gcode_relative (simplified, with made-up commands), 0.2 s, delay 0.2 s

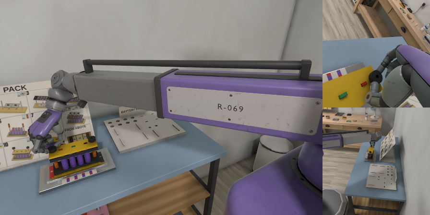R 610 463 920, -1 -1 -100, -53 85 0, 5, tips 17 29 104, 18 64 104, 6 35 84, -9 31 76, -18 32 67. Base. Camera -9 408 1317, 79 -45 -42, -50 -87 0

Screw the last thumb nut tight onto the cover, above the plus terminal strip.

G91 G1 X-0.4 Y-2.0 Z-0.6 A-0.2 B-0.1 C-21.3 S0.0
M100 (middle) -0.8 0.0 -2.0
M100 (ring) 0.1 -0.4 -1.7
M100 (little) -0.1 -1.4 -2.4
